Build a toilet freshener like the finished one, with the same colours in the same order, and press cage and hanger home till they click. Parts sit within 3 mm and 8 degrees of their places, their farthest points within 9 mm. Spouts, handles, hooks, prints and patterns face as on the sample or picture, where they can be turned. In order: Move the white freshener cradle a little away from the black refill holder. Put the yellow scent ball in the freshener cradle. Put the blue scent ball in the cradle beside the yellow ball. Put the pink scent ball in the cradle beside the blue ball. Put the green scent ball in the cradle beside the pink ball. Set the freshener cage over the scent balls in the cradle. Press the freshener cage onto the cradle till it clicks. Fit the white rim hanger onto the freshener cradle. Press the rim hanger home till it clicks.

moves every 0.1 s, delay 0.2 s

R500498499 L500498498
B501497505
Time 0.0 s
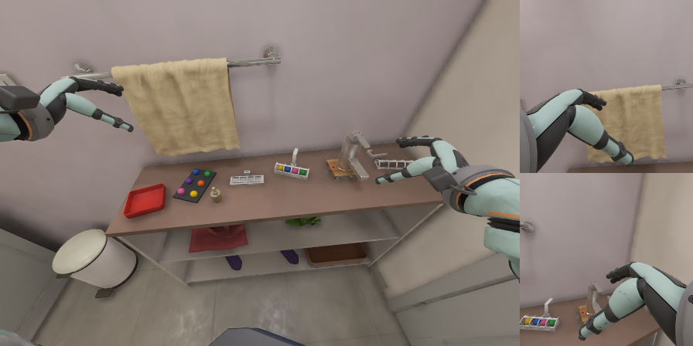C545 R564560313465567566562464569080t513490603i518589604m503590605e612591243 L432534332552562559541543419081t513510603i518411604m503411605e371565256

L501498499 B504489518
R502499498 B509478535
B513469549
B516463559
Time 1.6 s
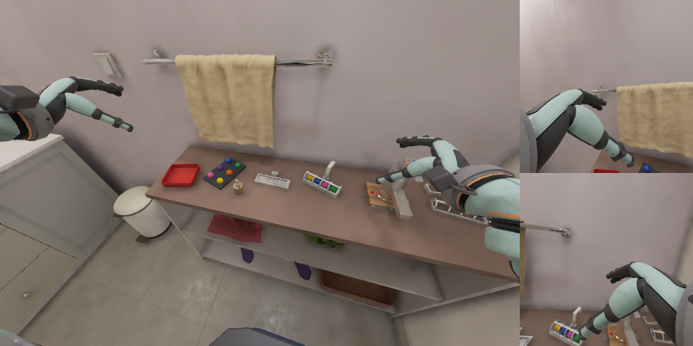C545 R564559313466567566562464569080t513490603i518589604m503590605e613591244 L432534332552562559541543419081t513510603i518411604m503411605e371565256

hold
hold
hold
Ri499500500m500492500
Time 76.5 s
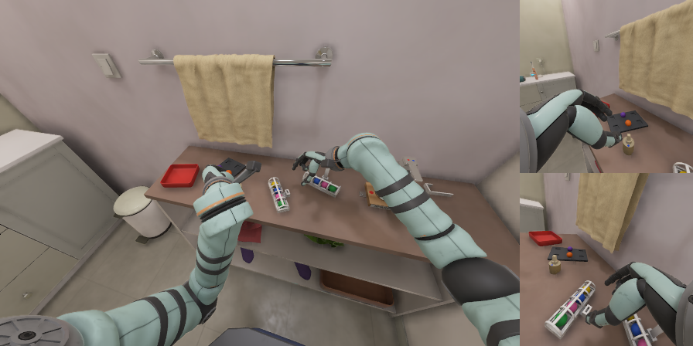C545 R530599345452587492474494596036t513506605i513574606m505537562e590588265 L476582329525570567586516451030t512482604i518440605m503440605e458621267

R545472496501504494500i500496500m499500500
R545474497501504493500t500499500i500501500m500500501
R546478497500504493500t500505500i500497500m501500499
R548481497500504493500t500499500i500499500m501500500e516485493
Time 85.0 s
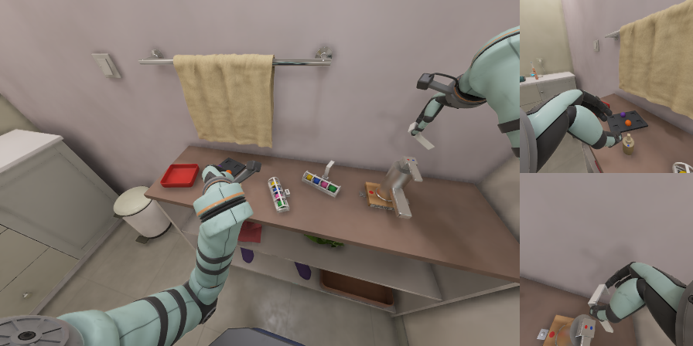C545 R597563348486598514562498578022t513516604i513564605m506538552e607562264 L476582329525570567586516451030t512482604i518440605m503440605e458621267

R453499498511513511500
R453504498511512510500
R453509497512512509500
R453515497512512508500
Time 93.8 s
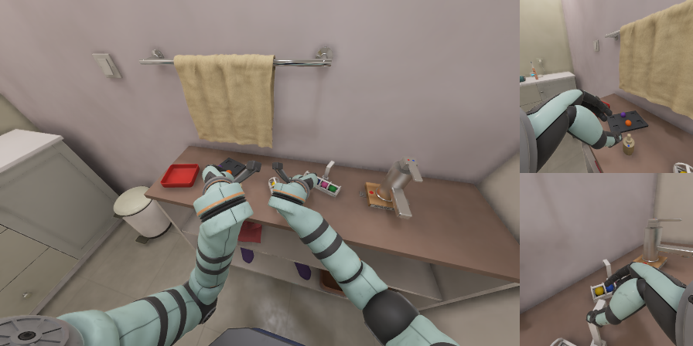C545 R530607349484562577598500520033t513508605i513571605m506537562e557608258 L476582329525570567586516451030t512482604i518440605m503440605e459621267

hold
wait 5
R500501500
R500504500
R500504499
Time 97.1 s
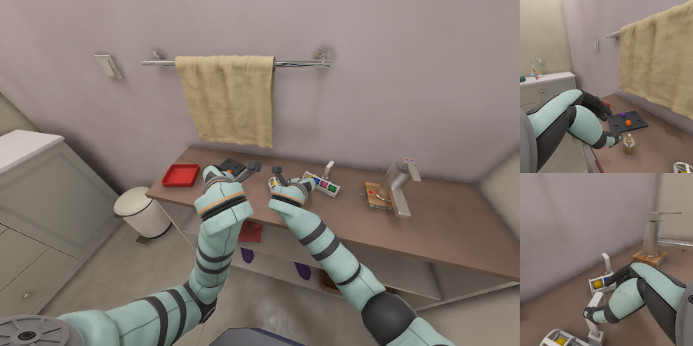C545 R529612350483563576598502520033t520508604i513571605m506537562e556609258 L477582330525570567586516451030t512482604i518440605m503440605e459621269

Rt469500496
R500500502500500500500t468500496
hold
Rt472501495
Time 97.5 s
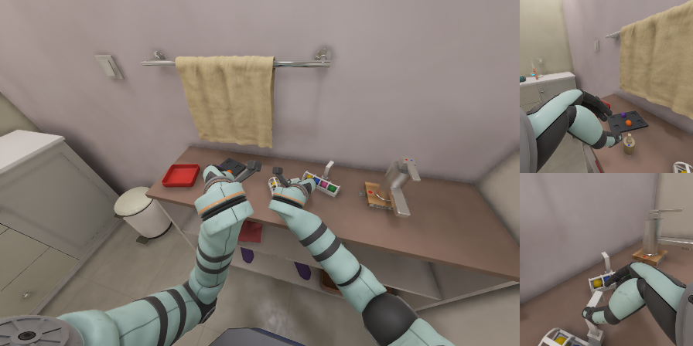C545 R529613350482563576598503520034t521508604i513571605m506537562e557610258 L477582330525570567586516451030t512482604i518440605m503440605e458621270

Rt476501496
Rt478501496 L500499499
Rt479501496
R500506501498500496500t480501497
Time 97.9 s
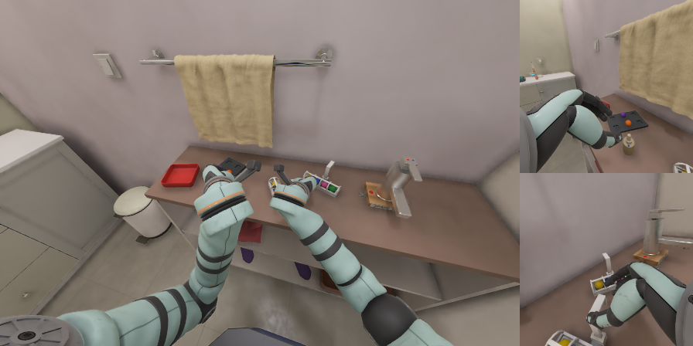C545 R529611350481562576598505520034t512507604i513571605m506537562e556610257 L477582330525570567586516451030t512482604i518440605m503440605e459621268

R500504501498500494500e503495505
R500497501498500493500t481501497e506492509
R500486501498500494500t482500497e503490511
R500476494499500495500e501492508
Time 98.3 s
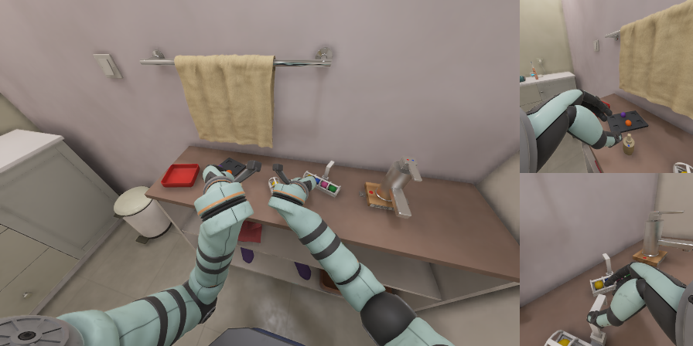C545 R529610350482563576598503520033t512508604i513571605m506537562e556609258 L477582330525570567586516451030t512482604i518440605m503440605e458621268

R499468481t494500499e501497502
R499467473t511500502e502500499
R499473474t515500503e500501499 L500498497
R500479479t515500502e499500499
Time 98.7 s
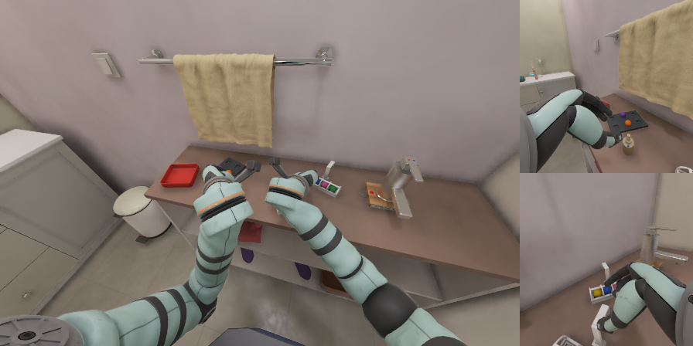C545 R528601346486565574598498520033t495508602i513571605m506537562e557606259 L476582329525570567586516451030t512482604i518440605m503440605e458621267

R500485484e501499501
R499490489e502498502
R500495494
hold
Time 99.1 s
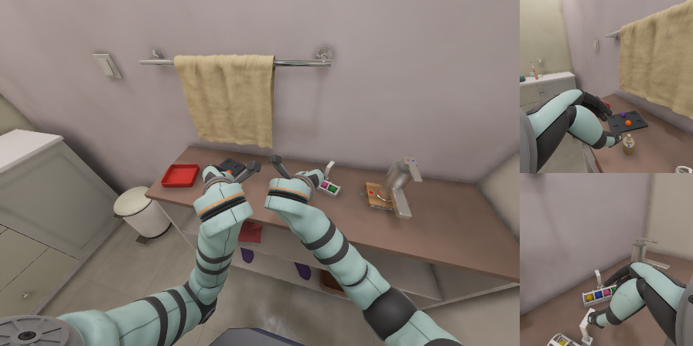C545 R528592337486565575598497520033t511508605i513571605m506537562e557607259 L476582329525570567586516451030t512482604i518440605m503440605e459621268

hold
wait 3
R500498499
hold
hold
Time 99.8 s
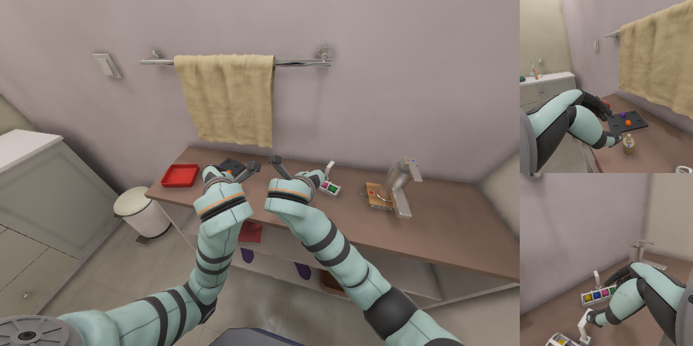C545 R528591335487565575598497520033t513508605i513571605m506537562e557607259 L476582329525570567586516451030t512482604i518440605m503440605e458621267

R500499499
hold
hold
hold
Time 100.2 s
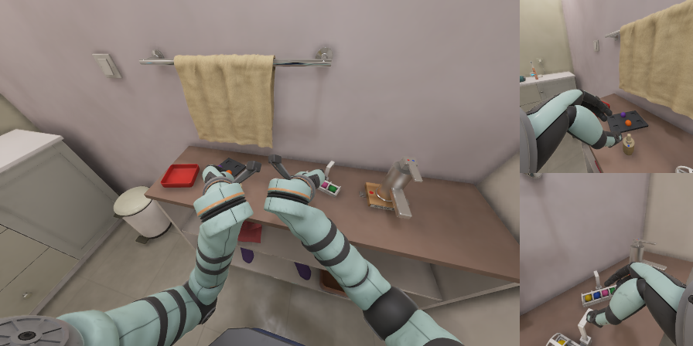C545 R528591336487565575598497520033t513508605i513571605m506537562e557607259 L476582329525570567586516451030t512482604i518440605m503440605e458621267

hold
hold
hold
hold
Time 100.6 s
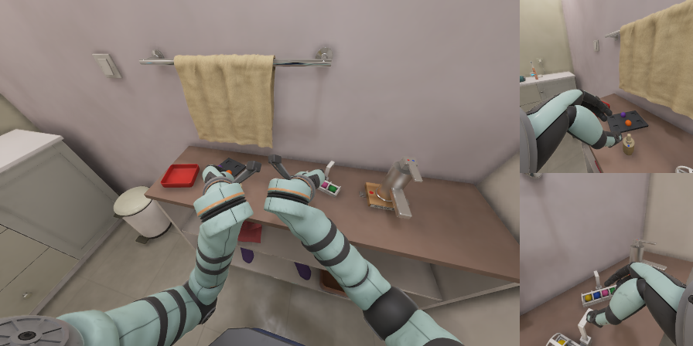C545 R528591336487565575598497520033t513508605i513571605m506537562e557607259 L476582329525570567586516451030t512482604i518440605m503440605e458621267

done
